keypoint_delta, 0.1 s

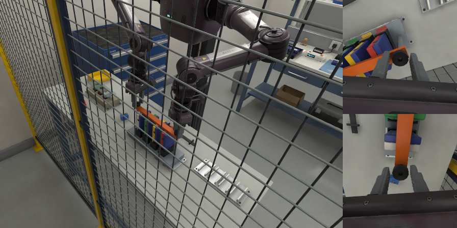R -100 621 850, 0 100 0, -56 0 -83, 37. L 82 622 672, 0 100 0, 33 0 -94, 37. Base. Camera 1651, 6 62 78, 100 -9 0

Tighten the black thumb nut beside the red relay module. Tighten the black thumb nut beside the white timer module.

R499501500476501509525501490 L500501500523500514479500486 B500500500
